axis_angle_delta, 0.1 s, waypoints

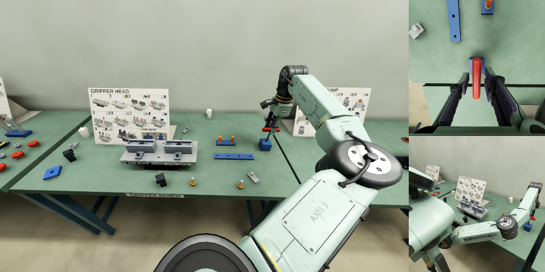R 769 -308 135, 0 0 -100, 100 0 0, 32. Base. Head 1 41. Camera 240 2 538, 76 2 -65, 2 -100 0

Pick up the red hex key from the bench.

position: 0.0 0.0 0.1; rotation: 0.25 -0.25 0.94 0.6; gripper: 0.0
base: 0.0 -0.1 0.0
head: 0.9 0.0
